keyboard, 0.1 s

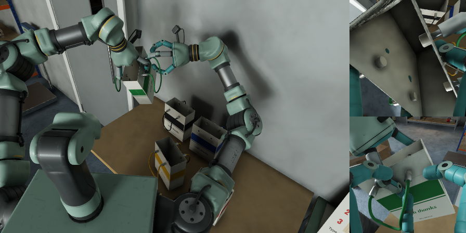R -69 409 755, -97 23 10, 21 56 80, 48, tips 0 -32 132, 28 16 133, -28 16 133. L -130 464 746, 22 89 41, 97 -17 -14, 67, tips 0 49 146, 30 -22 144, -32 -22 146. Base. Camera 1801, 4 68 73, 100 -6 0

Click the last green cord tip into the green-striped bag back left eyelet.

R> d13 f2 s4 i1 l1 L> a6 f3 x15
